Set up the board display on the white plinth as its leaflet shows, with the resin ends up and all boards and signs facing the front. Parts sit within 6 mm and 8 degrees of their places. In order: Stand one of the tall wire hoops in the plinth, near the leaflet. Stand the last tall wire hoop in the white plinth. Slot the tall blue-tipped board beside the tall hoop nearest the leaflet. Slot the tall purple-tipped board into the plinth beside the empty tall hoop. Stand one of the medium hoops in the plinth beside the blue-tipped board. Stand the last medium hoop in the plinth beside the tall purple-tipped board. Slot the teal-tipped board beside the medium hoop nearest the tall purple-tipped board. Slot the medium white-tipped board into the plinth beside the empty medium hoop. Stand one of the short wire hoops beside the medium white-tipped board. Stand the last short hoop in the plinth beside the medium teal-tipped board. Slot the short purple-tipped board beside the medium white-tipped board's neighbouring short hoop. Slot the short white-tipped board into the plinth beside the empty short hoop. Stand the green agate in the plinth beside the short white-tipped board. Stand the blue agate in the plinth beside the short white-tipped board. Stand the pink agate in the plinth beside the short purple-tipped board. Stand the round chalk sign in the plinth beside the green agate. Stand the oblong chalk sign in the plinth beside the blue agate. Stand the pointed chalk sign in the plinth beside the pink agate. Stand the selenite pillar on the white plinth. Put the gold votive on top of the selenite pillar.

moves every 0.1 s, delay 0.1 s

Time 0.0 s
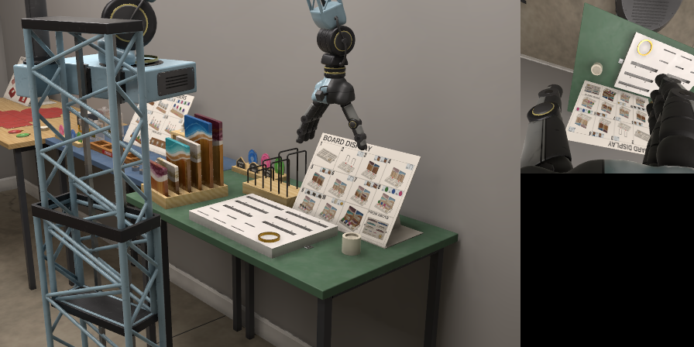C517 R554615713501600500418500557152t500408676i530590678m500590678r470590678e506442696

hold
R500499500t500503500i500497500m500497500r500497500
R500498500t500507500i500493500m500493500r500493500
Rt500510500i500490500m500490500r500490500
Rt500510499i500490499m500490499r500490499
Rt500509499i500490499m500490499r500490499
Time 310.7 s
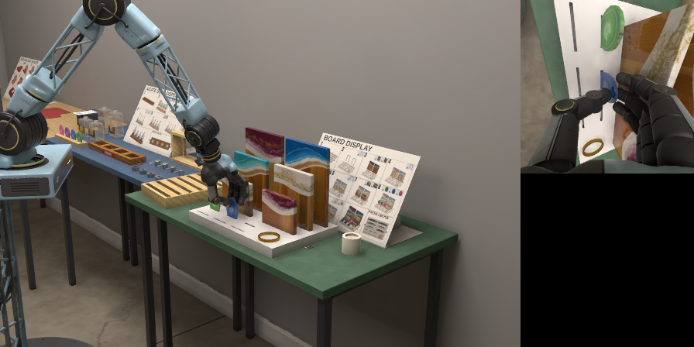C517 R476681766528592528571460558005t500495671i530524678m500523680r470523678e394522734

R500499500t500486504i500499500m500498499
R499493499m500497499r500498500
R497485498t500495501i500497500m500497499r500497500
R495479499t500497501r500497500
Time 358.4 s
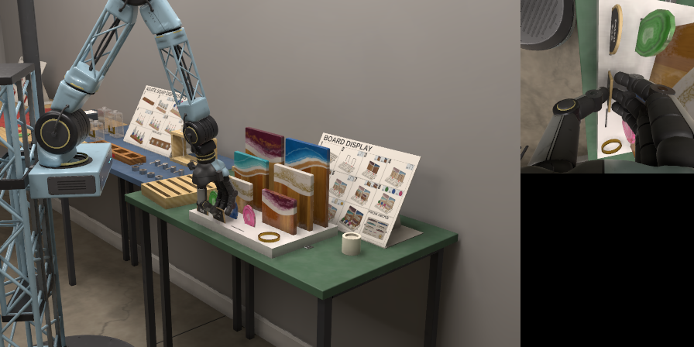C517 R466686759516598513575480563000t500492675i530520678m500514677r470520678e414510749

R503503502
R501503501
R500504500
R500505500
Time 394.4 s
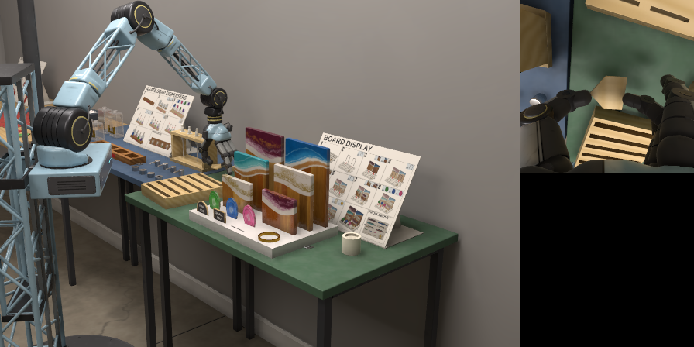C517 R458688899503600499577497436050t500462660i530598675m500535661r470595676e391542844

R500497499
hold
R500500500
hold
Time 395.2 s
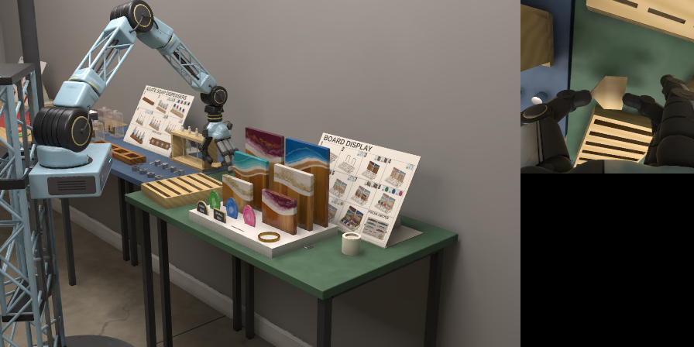C517 R458687899503600499578497437050t500462660i530598675m500535661r470595676e390541844

R494498490500488500500
R493498490500486500500
R493499489500485500500
R494499489500486501500
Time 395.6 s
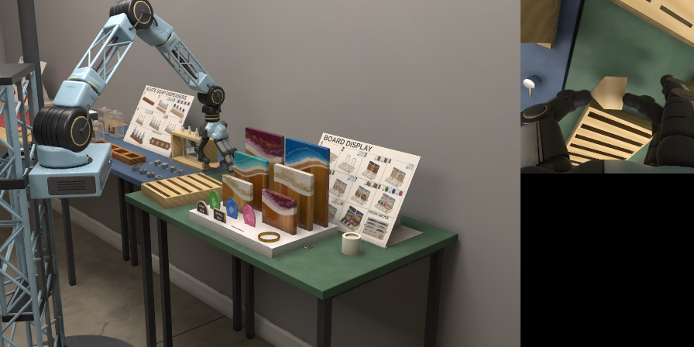C517 R456686895503600500588497452050t500462660i530598675m500535661r470595676e391537840

R494498488500486501500
R494499488500486500500
R494499488500486500500
R493499488500486500500
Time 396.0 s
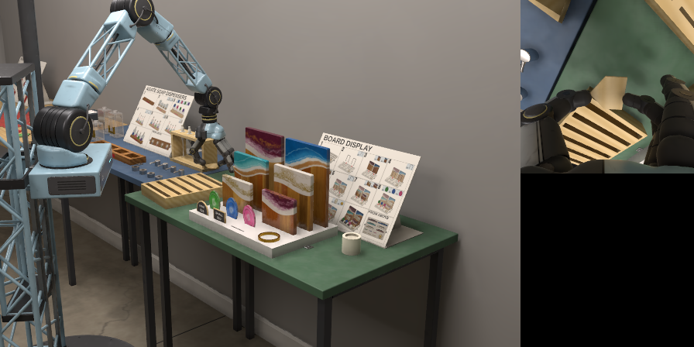C517 R453686890503600500596497471050t500462660i530598675m500535661r470595676e393533835

R494500488500486500500
R494500488500486501500
R494500489500486501500
R494500488500486500500
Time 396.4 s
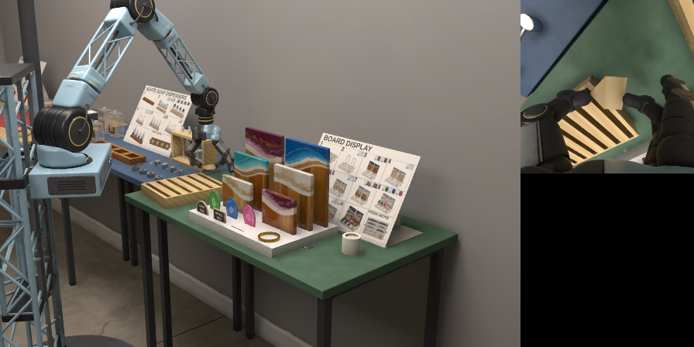C517 R450686886503600501600497492050t500462660i530598675m500535661r470595676e394530831

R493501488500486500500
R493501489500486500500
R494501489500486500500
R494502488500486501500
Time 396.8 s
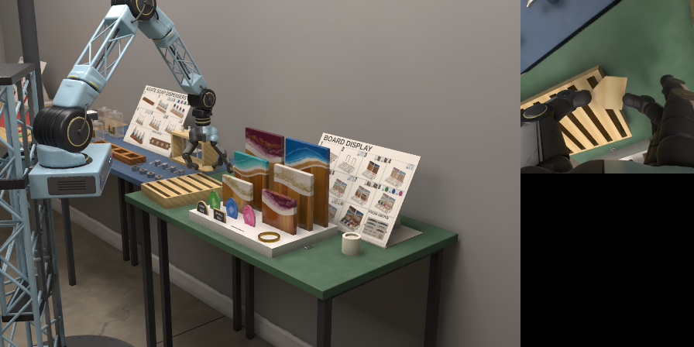C517 R448686881503600502599497513050t500462660i530598675m500535661r470595676e396527827

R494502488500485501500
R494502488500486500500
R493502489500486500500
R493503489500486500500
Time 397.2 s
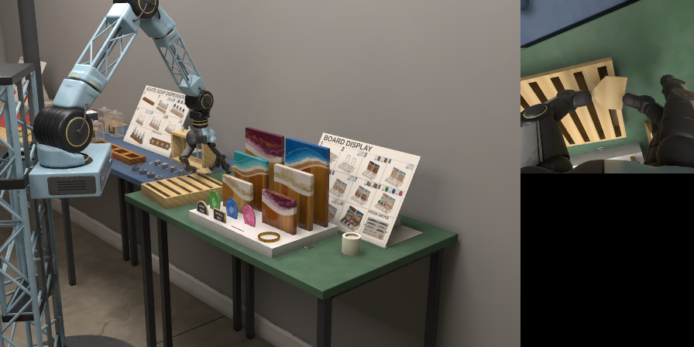C517 R445687876502600502594497534050t500462660i530598675m500535661r470595676e398525823

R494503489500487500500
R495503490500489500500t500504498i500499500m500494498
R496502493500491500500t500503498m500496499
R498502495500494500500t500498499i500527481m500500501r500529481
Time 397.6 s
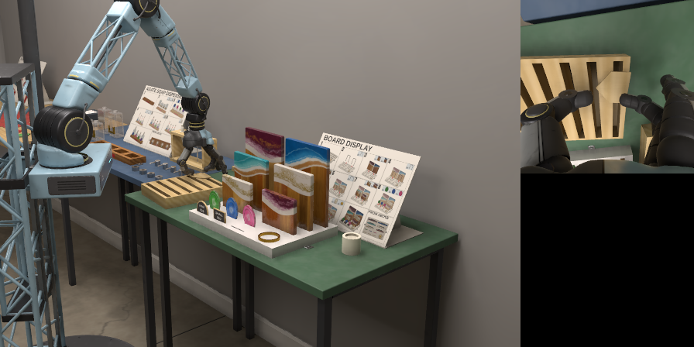C517 R442688872502600503586496551040t500466659i530597676m500529659r470595676e400524819

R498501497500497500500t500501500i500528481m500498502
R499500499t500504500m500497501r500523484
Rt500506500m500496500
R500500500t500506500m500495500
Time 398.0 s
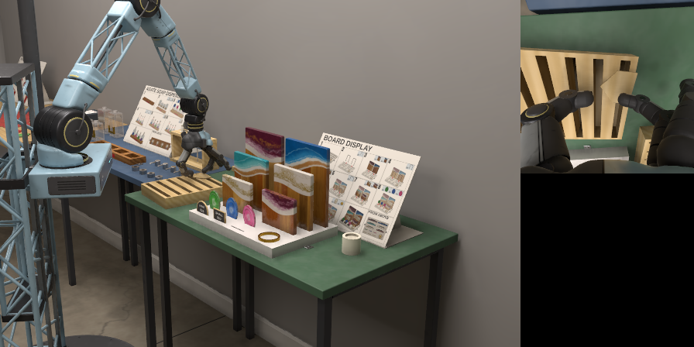C517 R442689870503600503583496556037t500467658i530622659m500527660r470622659e401523818

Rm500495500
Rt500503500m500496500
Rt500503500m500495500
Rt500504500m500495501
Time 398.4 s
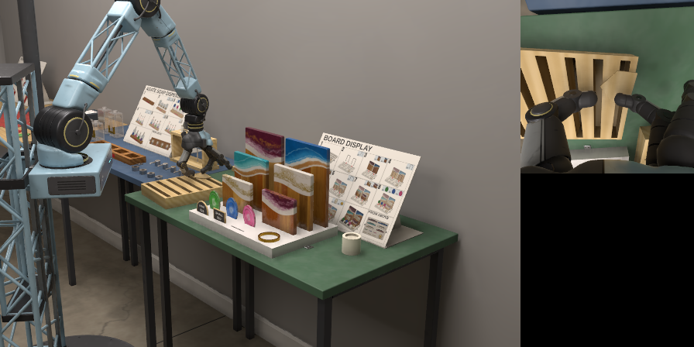C517 R442689871502600503583496556026t500472658i530624657m500521660r470624657e401524818

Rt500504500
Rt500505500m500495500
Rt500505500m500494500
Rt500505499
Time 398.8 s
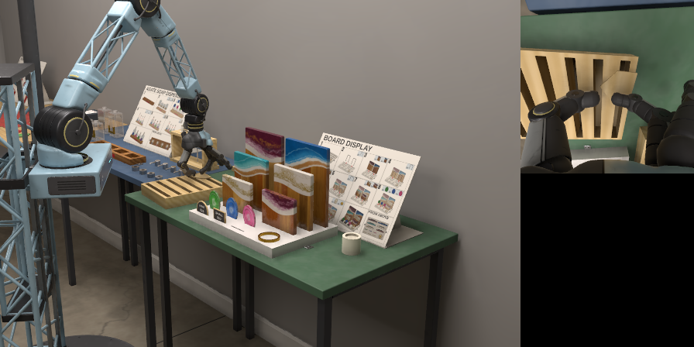C517 R442689871502600503583496556016t500476658i530624657m500516661r470624657e401524818

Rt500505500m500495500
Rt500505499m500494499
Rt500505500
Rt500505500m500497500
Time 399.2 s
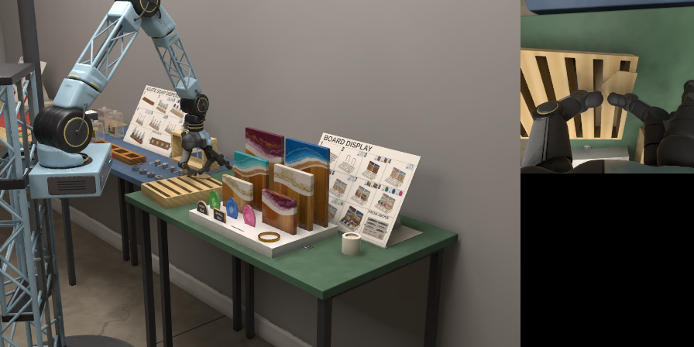C517 R442689871502600503583496556004t500482658i530624657m500509660r470624657e401524818

R500499500500498500500t500499499m500508500
R500498500500495500500t500494500m500512500
R501497500500492500500t500490500m500514500
R501497501500489500500t500488501m500513500
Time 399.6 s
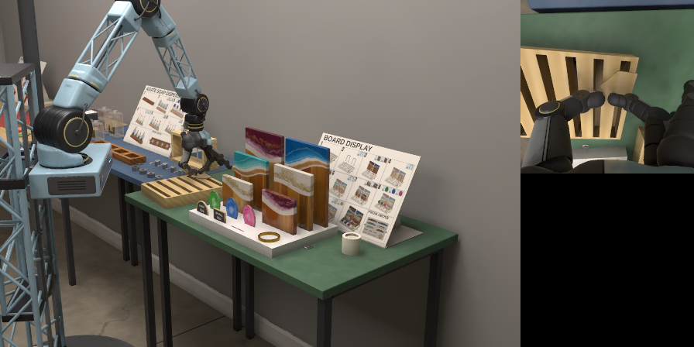C517 R442689871502600503581496559007t500483658i530624657m500513660r470624657e401523818

R501497501500486500500t500488500m500512500
R501496501500484500500t500488501m500512500
R501495502500482500500t500488502m500511503
R501496502499481500500t500491504m500510506
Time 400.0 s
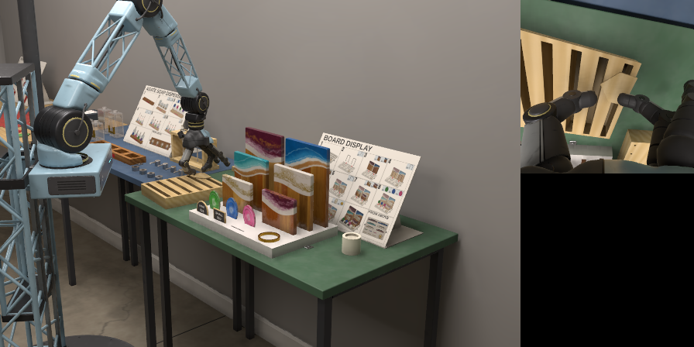C517 R442687871502600503568496573036t500470658i530624657m500529660r470624657e403523815

R501497502499481500500
R501497502500481500500t500497502
R502497501500481500500
R501497502500481500500
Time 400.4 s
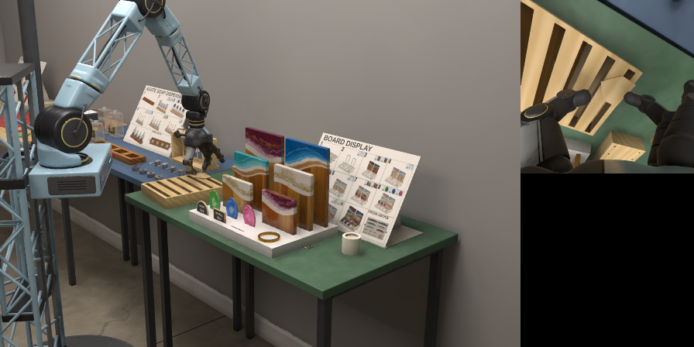C517 R443686872502600503545497589054t500461662i530624657m500538666r470624657e406523813

R501498502500481500500
R501499502500481500500
R502499502500482500500t500499501
R502499502499482500500
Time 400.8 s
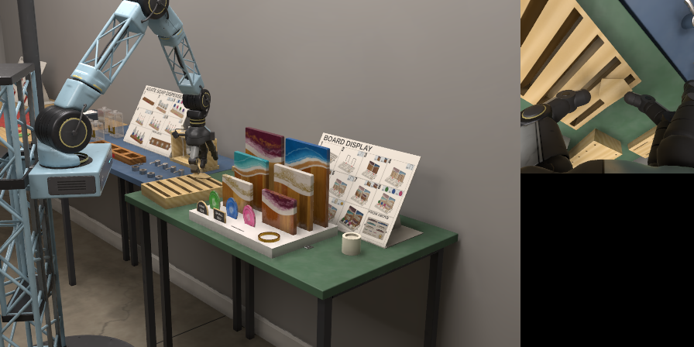C517 R443685873501600503518497598055t500461662i530624657m500539666r470624657e409523810

R501499501499481500500
R501499501500481500500
R501499502500481500500
R501500502500481500500
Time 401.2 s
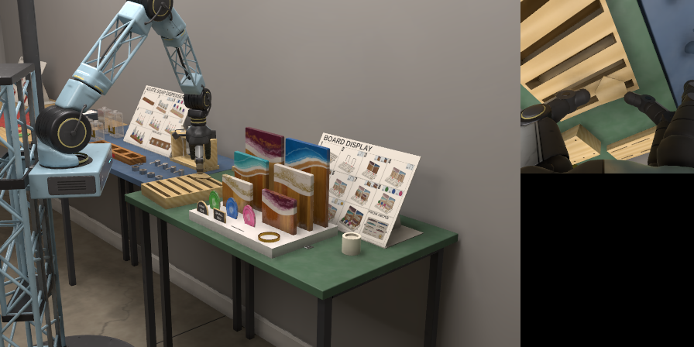C517 R444684873501600502490498599056t500460664i530624657m500539666r470624657e413524808

R501500502500482500500
R501500502500484500500
R501499501500486500500
R501500501500488500500
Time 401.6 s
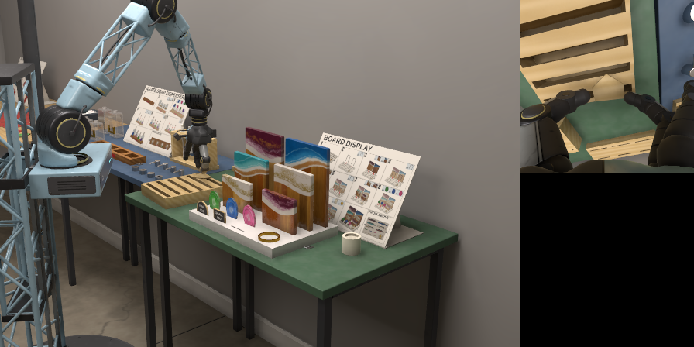C517 R444684874501600502464498593056t500460663i530624657m500539666r470624657e416526806

R501500500500491500500
R500500501500494500500
R500500500500497500500
hold
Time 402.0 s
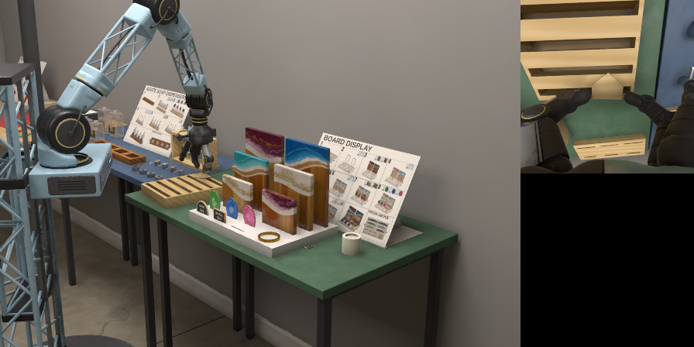C517 R444684875501600502451499587056t500460663i530624657m500539666r470624657e418526805

R500500499
hold
hold
R500506500
R500512500499500500500
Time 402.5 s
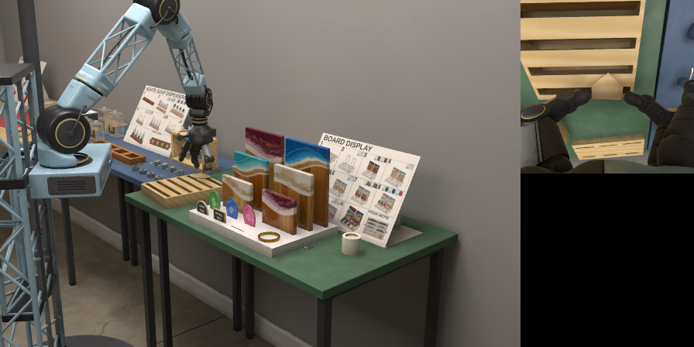C517 R444685875500600502451499587056t500460663i530624657m500539666r470624657e418526805

R500513500
R500508500500499500500
hold
hold
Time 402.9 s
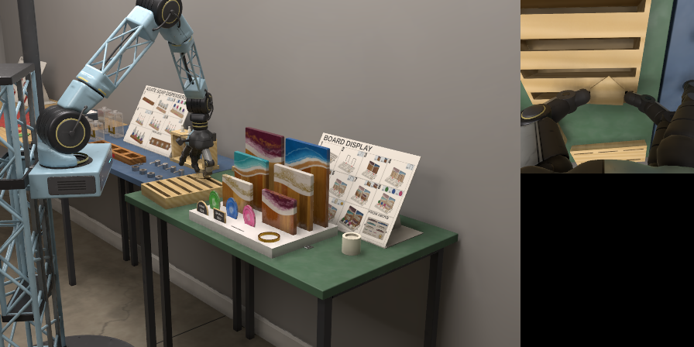C517 R444689875500600501450499587056t500460663i530624657m500539666r470624657e420529807

hold
R500501500
R500502500
R500503500
R500503500
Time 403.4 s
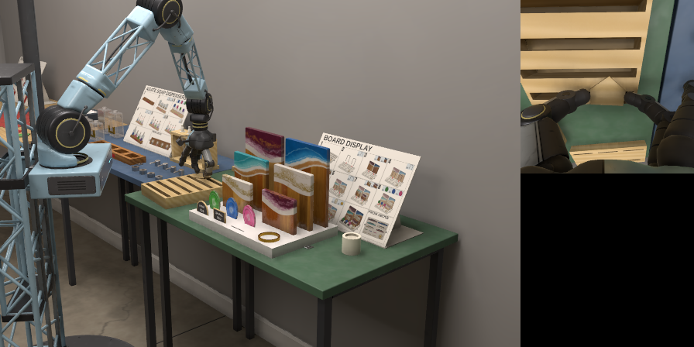C517 R445689875500600501450499587056t500460663i530624657m500539666r470624657e420529807

R500503500
R500503500
R500503500
R500500500
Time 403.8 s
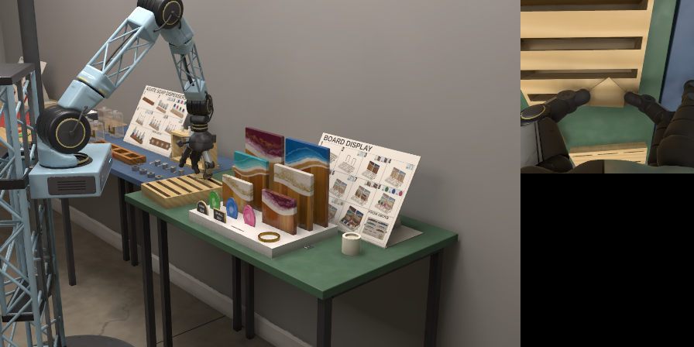C517 R445691875500600501450499587056t500460663i530624657m500539666r470624657e420530808

hold
hold
hold
hold
hold
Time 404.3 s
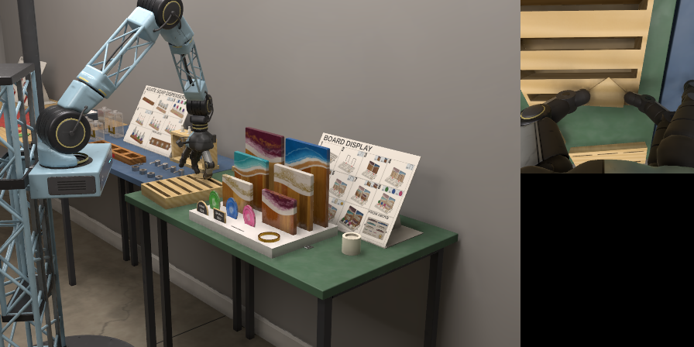C517 R445691875500600501450499587056t500460663i530624657m500539666r470624657e420530808

hold
R500501499
hold
R500502500t500499501
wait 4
Rt500503496m500497495
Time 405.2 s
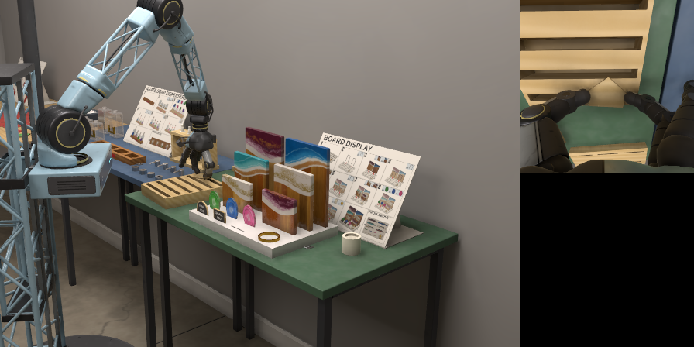C517 R445691875501600501450500587055t500460663i530624657m500539666r470624657e420530808

Rt500505495m500495494
R500502500m500495495
Rm500499500
Rt500499503i500500501m500496500r500499501
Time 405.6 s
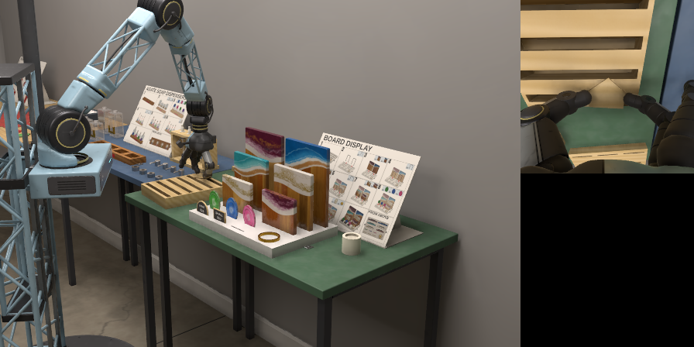C517 R444691875500600501450499587051t500462659i530624657m500537661r470624657e420530808

R500501499t500501503i500495505m500492498r500496504
R500502499t500503503i500493506m500491498r500493506
Rt500503501i500491508m500493498r500492506
Ri500493506r500492506
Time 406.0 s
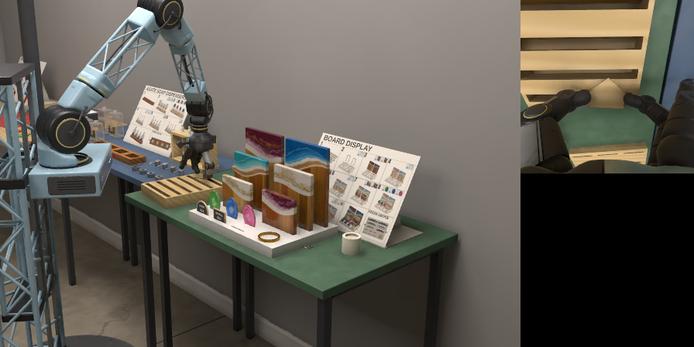C517 R445691875501600501450499587052t500461661i530619662m500537662r470620661e420530808

Ri500493505r500492506
Ri500497502r500492505
Rr500492505
Rr500493504
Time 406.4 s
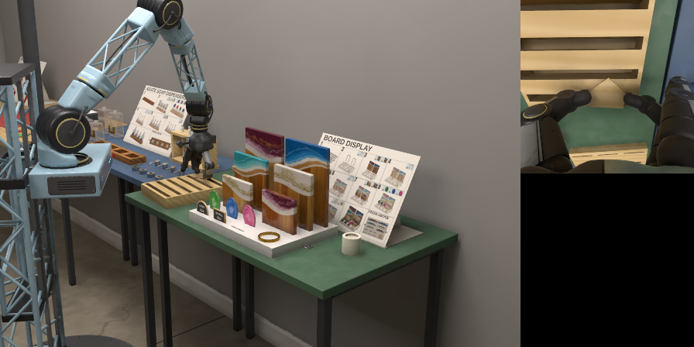C517 R445691875501600501450500587052t500462661i530609670m500537662r470609668e420530809

hold
R500502500
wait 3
R500501499
R500500499
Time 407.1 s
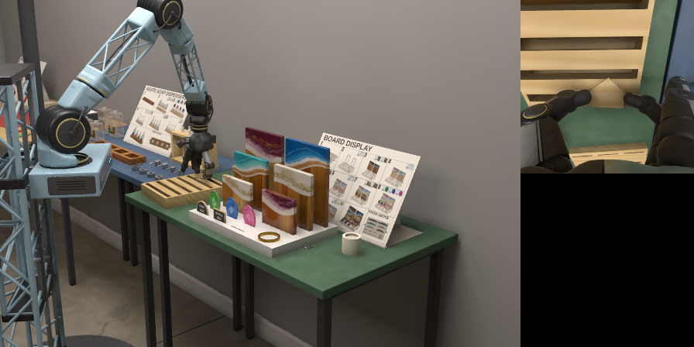C517 R445691875501600501450500587052t500462661i530609670m500537662r470604671e420530809

R500499500
R500498500
R500497499t500504499i500503498m500492497r500497502
R500496499i500501499r500494503
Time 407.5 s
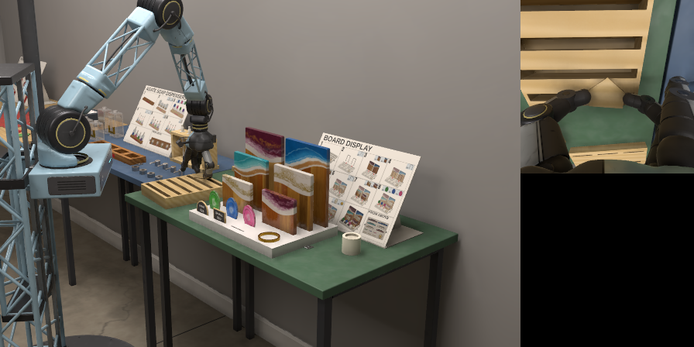C517 R445691875500600501450499587052t500461662i530609670m500536662r470604671e420530808

Rt500505498r500493504
Ri500499500r500494503
hold
hold
